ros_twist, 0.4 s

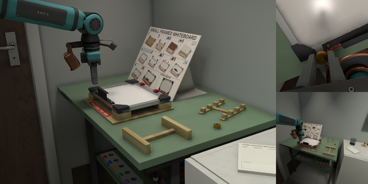R 596 29 898, 0 1 -100, -32 -95 -1, 22. Base. Camera 58 -1116 1258, 52 80 -32, 83 -56 -5

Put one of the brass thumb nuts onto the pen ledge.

twist: {linear: {x: 0.000, y: -0.010, z: -0.025}, angular: {x: 0.00, y: 0.00, z: 0.04}}
gripper: {position: 0.000}
cmd_vel: {linear: {x: 0.000, y: 0.000}, angular: {z: 0.000}}
